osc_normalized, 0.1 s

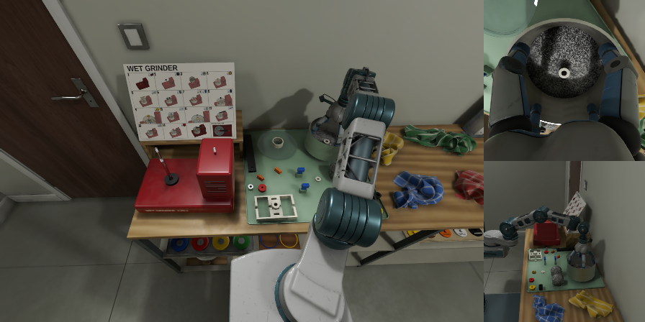R 697 -254 116, 0 0 -100, -1 -100 0, 158, tips 0 -89 159, 88 0 159, 0 88 159, -89 0 159. Base. Camera 18 161 773, 61 0 -79, -1 -100 0

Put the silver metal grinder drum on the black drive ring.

[-0.036, 0.110, 0.073, -0.001, -0.001, 0.032, -1.00, 0.000, 0.000, 0.000, 0.000, 0.000, 0.000, 0.000, 0.000, 0.000, 0.000, 0.000, 0.000, 0.000, 0.000, 0.000]
